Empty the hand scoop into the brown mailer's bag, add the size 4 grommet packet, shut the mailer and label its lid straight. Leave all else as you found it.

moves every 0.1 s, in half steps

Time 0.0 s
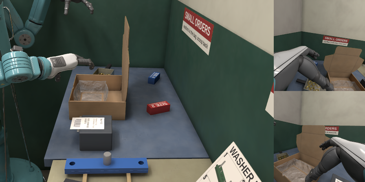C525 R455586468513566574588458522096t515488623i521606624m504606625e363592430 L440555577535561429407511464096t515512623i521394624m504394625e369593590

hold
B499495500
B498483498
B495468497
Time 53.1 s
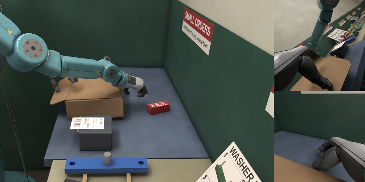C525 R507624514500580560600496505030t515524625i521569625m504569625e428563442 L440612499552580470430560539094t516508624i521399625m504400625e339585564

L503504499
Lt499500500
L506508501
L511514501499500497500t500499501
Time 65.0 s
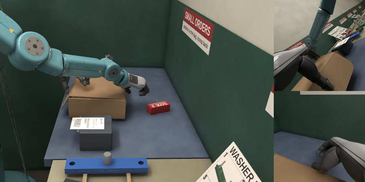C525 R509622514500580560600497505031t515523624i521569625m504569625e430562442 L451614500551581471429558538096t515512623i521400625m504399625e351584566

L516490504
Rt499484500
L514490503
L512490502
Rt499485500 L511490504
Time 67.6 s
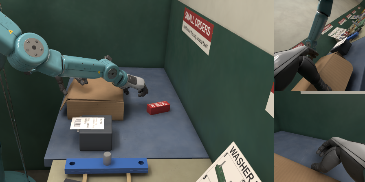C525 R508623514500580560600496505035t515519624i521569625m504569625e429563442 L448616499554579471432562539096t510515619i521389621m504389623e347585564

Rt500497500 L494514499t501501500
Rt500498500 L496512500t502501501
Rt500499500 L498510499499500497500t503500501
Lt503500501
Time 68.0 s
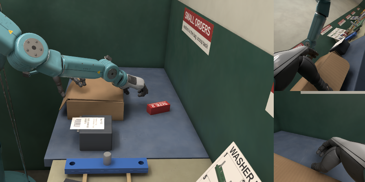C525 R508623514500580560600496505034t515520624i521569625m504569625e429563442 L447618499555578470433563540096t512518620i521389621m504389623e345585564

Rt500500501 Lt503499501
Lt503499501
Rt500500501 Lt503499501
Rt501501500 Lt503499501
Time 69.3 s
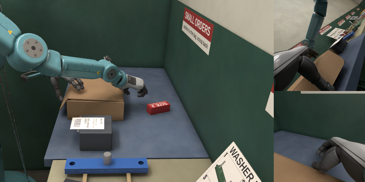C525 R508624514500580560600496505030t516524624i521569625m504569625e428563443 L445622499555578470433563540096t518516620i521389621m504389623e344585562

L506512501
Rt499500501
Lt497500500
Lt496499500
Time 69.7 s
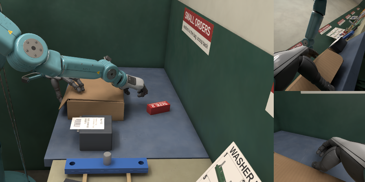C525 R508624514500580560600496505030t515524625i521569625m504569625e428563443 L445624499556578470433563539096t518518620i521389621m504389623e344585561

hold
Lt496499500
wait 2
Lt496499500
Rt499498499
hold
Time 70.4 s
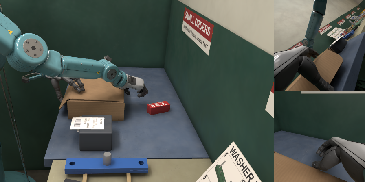C525 R508624514500580560600496505029t515525625i521569625m504569625e428563443 L445624499556578470433563539096t516517620i521389621m504389623e344585561

hold
Rt499497500
L504496500
L506492501
Rt499496500 L509486500t496499501
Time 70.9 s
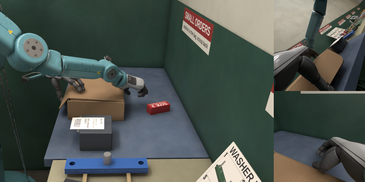C525 R508624514500580560600496505028t515526624i521569625m504569625e429563443 L446623499555578470433563539096t516518620i521389621m504389623e344585561

Rt500496501 L509484500
Rt500495501 L511482501t496497501
L511486501t496494502
L508490502t496493502
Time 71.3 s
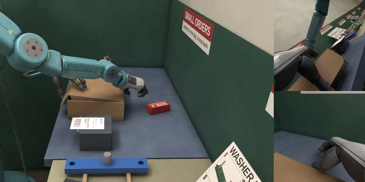C525 R508624514500580560600496505029t514525624i521569625m504569625e429563443 L447620499555578470433563539096t515521619i521389621m504389623e346585562

L506492501t496493502
Rt501495500 L504494500t496492502
Lt496492502
Lt496492502
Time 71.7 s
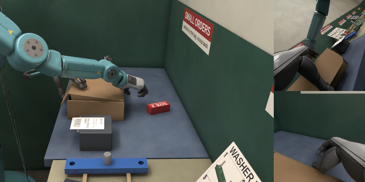C525 R508624514500580560600496505029t515525624i521569625m504569625e429563442 L447620499555578470433563539096t515518620i521389621m504389623e346585563

hold
Rt500495501 Lt497493502
hold
hold
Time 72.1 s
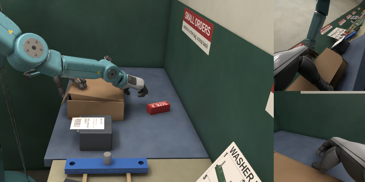C525 R508624514500580560600496505031t515524625i521569625m504569625e429563442 L447620499555578470433563539096t515516620i521389621m504389623e346585563

hold
hold
Lt498496501
Lt498497501
Lt498498501
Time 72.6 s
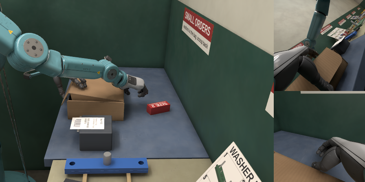C525 R508624514500580560600496505031t515524625i521569625m504569625e429563442 L447620499555578470433563539096t515515621i521389621m504389623e346585563

hold
L504494500t498498501
Rt501497500 L506490501
L511480501498502499500t498497501
L515470501
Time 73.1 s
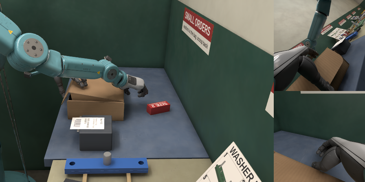C525 R508624514500580560600496505030t515524625i521569625m504569625e429563442 L448618499555578470433563539096t515519620i521389621m504389623e347585564

L520464502499500502500
L522460501502500505500t497494501
L525460500506500510500
L528462499508502514500e557488525
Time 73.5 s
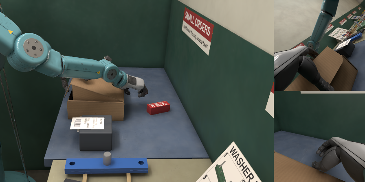C525 R508624514500580560600496505030t515525624i521569625m504569625e429563442 L452610499552580471430560540096t516517620i521389621m504389623e353584567

L529472498509502516500e566484520
L531484497511500517500e567484512
Rt500496500 L534496496511500517500e564484503
L534502496511502517500e561484497
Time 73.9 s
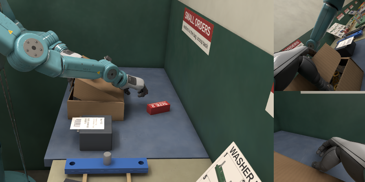C525 R508624514500580560600496505030t515524624i521569625m504569625e429563442 L457607499543587476424549543096t515515621i521389621m504389623e366581569

L529504498508502514500t498499500
L521504500506500510500
L512502500t498500500
hold
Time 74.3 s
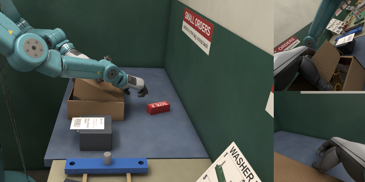C525 R508624514500580560600496505030t515524624i521569625m504569625e429563442 L462608499534592481420539545096t515516621i521389621m504389623e372579568

Lt498500500
hold
Rt499496501 Lt498500500
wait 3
Lt499500500i500502502m500503502
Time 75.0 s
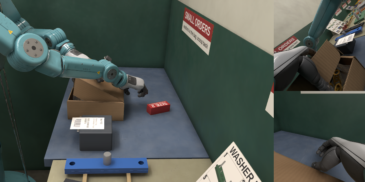C525 R508624514500580560600496505031t515523625i521569625m504569625e429563442 L462608499534592481420539545096t515517620i521389621m504389623e373579568

L499502502t500499500i500507504m500509503
Rt500498500 L496502503502502501500t500498501i500501500m500501500
L494502503t500492502i500503500m500500499
L494502503502500501500t499485504i500505500m500500499
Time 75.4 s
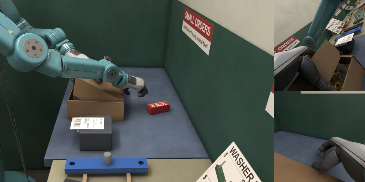C525 R508624514500580560600496505031t515523625i521569625m504569625e429563442 L461608499533592481420538546096t517515621i521392623m504392623e372579568

L494502503t499481504i499509502m500504500
L494502503501500503500i499510503
Rt500499499 L494504503t500489502i499511503
L494504503503500504500t501489503i499516505m500505502
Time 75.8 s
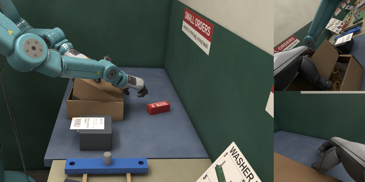C525 R508624514500580560600496505032t515522624i521569625m504569625e428563442 L460608500533593481420538546096t515506623i521392622m504395624e371579569

L492508502505500507500t501490503i499517505
Rt500501500 L486512501508500511500
L482514499509500516500t500494502i500515504
L483514498510500519500t499493501i500514503m500507500
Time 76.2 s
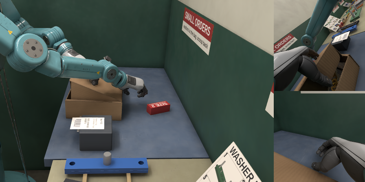C525 R508624514500580560600496505031t515523624i521569625m504569625e428563442 L457610500526595486417530547092t518503625i520395624m504397625e372579569

Rt500501500 L484514496511500522500t498498500i501509502m500504500
L487518495515502527500t497497500i501512503m501506501
Rt500501500 L491518495517502528500t497495501i501508502m501505501
L496520495516502529500t497492501i501509502m501506501
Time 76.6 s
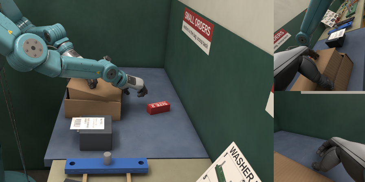C525 R507624514500580560600496505030t515524624i521569625m504569625e428563443 L455612500513599494413515548096t519507624i520396624m503396624e376578566

L498522495516502529500t497491502i501508502
L500522496515504527500t496493501i501507502m502506501
L501520498512504525500t496495501i501504501m502505501
L499520497511502522500t496496501
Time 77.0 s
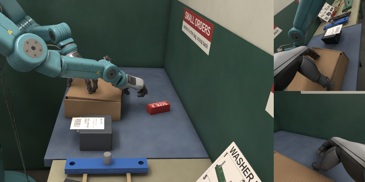C525 R508624514500580560600496505030t515524624i521569625m504569625e428563443 L455615499500600501413499549091t517505625i521401626m503397624e382576563

L499514497509502516500i500502500
Lt499503499i500498500m501502501
hold
L497506501502502505500
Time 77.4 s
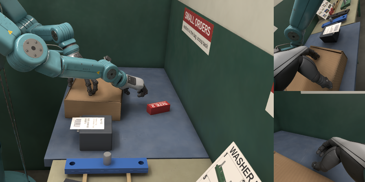C525 R508624514500580560600496505030t515524624i521569625m504569625e428563442 L455615499496600504413495549093t515506624i521399626m503397625e385575561

hold
Lm501503502
L500500500500500500500m501504502
hold
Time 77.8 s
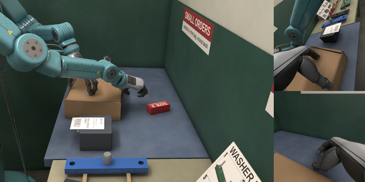C525 R508624514500580560600496505030t515524624i521569625m504569625e428563442 L455615499496600503413495549093t515507624i521399626m504399626e385574561

Lm501504501
Lm501503500
hold
L498504499
L496508498500500504500
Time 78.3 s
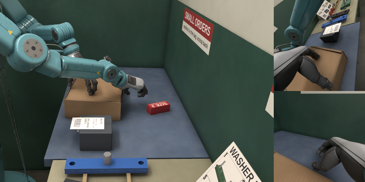C525 R508624514500580560600496505030t515524624i521569625m504569625e428563442 L455615499496600503413495549092t515507624i521399626m505401626e385574561

L495510497501500507500m500501500
L496510500
L496512500
hold
Lm501501501
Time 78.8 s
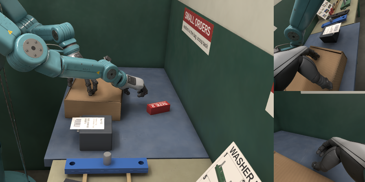C525 R508624514500580560600496505030t515524624i521569625m504569625e428563442 L455615499495600503413494549092t515507624i521399626m504400625e385574561

L496510500
R502492501 L493504501502500501500
R504480500 L491494500502500496500m502500501
R507460499 L492478502500502491500
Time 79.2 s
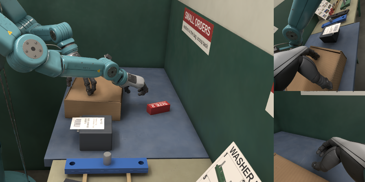C525 R508621514500580560600496505030t515524624i521569625m504569625e428563442 L454614499497600504413496549092t515507624i521399626m505400626e384575561

R507440499499500497500 L493458508498504483500t500498500i500501500m500501500
R498424504495502493500 L504448525494508478500t500492500i500506500m499506500
R486416504491504488500 L519446545490514481500t500487500i500511500m499511500
R474412506486504483500 L533446564486522483500t500488500i500510500m499511500
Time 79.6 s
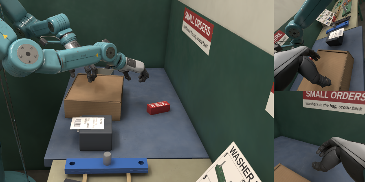C525 R507605514507583556599490503030t515524624i521569625m504569625e427565436 L456603506512599498417511555074t516497624i521408626m504408626e382574569

R466410504484504480500 L543448576483526486500t500488500i500510500m500511500
R460410506485504478500e490510485 L548448583482528488500t500487500i500510500m500512500
R459412505485504478500e496504491 L548450583481528489500t500488500i500510500m500512500
R456432492484504480500e492508486 L545460572482524490500t500490500i500510500m500512500
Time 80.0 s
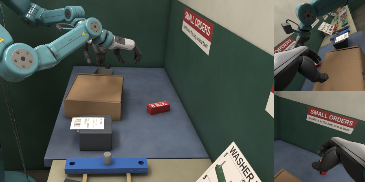C525 R499586514522586545597474502030t515524624i521569625m504569625e425568433 L466593522519597482432526568047t515483624i521420626m504422626e383565586

R454458475486504481500e484514475 L539474558486520492500t500498500i500506500m500506500
R448490453486504483500 L530490537490516492500t500498500i500506500m500504500
R444516432486504483500 L523504520492512493500t500500499i500503499m500502499
R440532422488504484500 L518516510495508497500t500494499i500506499m500503499
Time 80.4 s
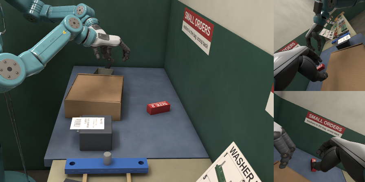C525 R489585503535587536592462502030t515524624i521569625m504569625e418572424 L472591529521594473441534573038t516480624i521427625m504428625e385561590

R441538417487504486500 L517518507495506497500t500498500i500502500m500500499
R441540417487502486500e439512416 L516518509495508497500t500497500i500503500m500501500
R441538417487502486500e437504415 L516518509495508497500t500501500i500499500m500499500
R442538418490504485500e432498420 L518518508497506496500t500501500
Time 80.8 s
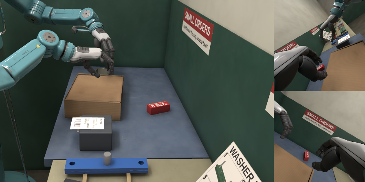C525 R476593485545585527588453503030t515524624i521569625m504569625e405575406 L476595531521593469445538575034t516478624i521429625m504428625e387561588

R442538418490504485500e430490423 L518518508497506496500
R441540417487504486500e430484427 L516518509495508497500
R441540417487504486500e431478430 L516518509495508497500
R442538418488504484500e433472436 L518518510496506498500
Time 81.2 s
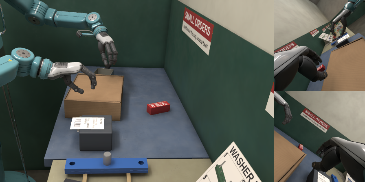C525 R464601467555582519582444505030t515524624i521569625m504570625e390572390 L480599532522591464450542576035t516478624i521428625m504428625e390561584

R442538418488504484500e437466440 L518518510497506496500
R442538418490504485500e445462447 L516518509496506495500
R446540420489504487500 L516516509495506497500
R462544431489504487500 L515514506496506498500
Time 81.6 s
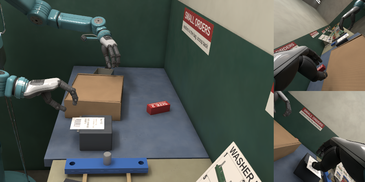C525 R453609449563577511576436508030t515524624i521569625m504570625e378564379 L483602534522589460455545577035t516478624i521428625m504428625e394560580

R485550448491504491500 L511510504
R503546470496502495500 L507508504498502499500
R513536489
R513522498498500499500
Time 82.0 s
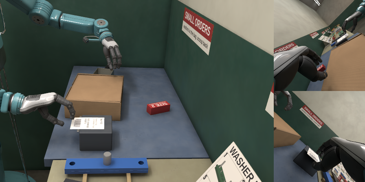C525 R454617444566575509574433509030t515524624i521569625m504569625e376564378 L484603535522589459456547577035t516478624i521428625m504428625e397559577

R506510501
R502502501
hold
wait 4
R500498500
